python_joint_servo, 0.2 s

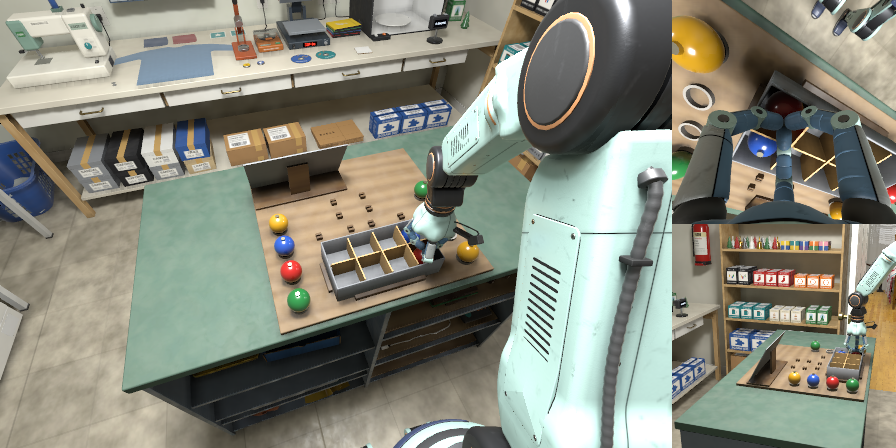R joints 18 22 117 1 35 -109, 392 -143 931, -2 -3 -100, -1 100 -3, 5, tips 0 -10 133, 9 5 133, -9 5 132. Torso joints 289. Base. Camera 45 187 1536, 62 -19 -76, -30 -95 0
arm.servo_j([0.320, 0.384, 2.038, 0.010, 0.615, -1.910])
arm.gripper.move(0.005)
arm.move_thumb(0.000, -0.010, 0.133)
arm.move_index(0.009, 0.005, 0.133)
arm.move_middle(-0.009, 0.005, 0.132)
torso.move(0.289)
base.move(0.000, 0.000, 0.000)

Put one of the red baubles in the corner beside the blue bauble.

arm.gripper.move(0.001)
arm.move_thumb(0.000, -0.009, 0.132)
arm.move_index(0.008, 0.005, 0.132)
